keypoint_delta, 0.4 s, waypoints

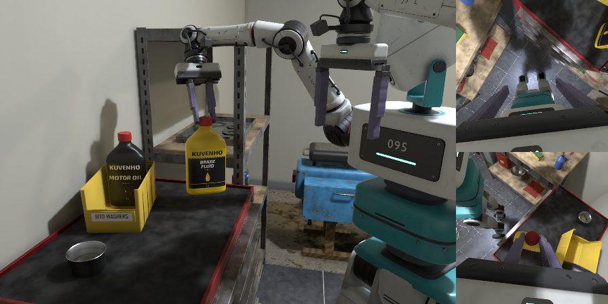R -66 198 998, 16 87 -47, -94 -1 -34, 38. L 246 160 728, 0 100 0, -53 0 85, 128. Camera 473, 0 29 96, 100 0 0

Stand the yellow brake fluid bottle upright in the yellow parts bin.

R503460478392497471463498520 L500500500
